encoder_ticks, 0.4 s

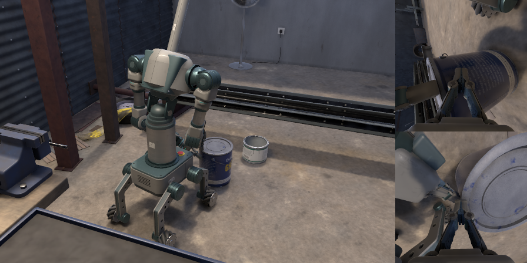R joints 15 -8 -29 92 -18 -82 140, 374 -22 289, 12 -5 -99, 92 -36 13, 0. L joints 15 0 -13 66 72 -50 -20, 361 -20 230, 22 -83 -51, -14 49 -86, 0. Torso joints 69. Base. Camera -1263 -1096 1485, 73 49 -48, 56 -83 1
2215,1951,1717,3099,1838,1112,3646,0,2216,2043,1901,2801,2871,1475,1821,0,69,0,0,2048

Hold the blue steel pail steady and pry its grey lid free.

2222,1950,1722,3100,1842,1105,3639,35,2216,2043,1901,2801,2871,1475,1821,0,69,0,0,2048
